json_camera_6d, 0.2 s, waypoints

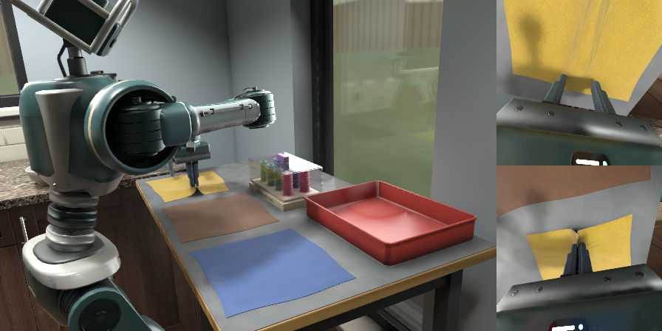R -169 53 1229, 7 96 27, -91 17 -37, 2. L -242 21 1398, 7 96 28, -91 18 -38, 48. Base. Camera 406, -6 -96 -27
{"right": {"position": [-0.169, 0.053, 1.229], "rotation": [0.402, 0.224, -0.888, -0.913, 0.168, -0.371], "gripper": 0.002}, "left": {"position": [-0.242, 0.021, 1.398], "rotation": [0.412, 0.232, -0.881, -0.909, 0.176, -0.378], "gripper": 0.048}, "base": [0.000, 0.000, 0.000]}

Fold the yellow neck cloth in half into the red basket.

{"right": {"position": [-0.169, 0.053, 1.229], "rotation": [0.402, 0.222, -0.888, -0.913, 0.169, -0.371], "gripper": 0.000}, "left": {"position": [-0.242, 0.022, 1.398], "rotation": [0.410, 0.231, -0.882, -0.909, 0.175, -0.377], "gripper": 0.052}, "base": [0.000, 0.000, 0.000]}
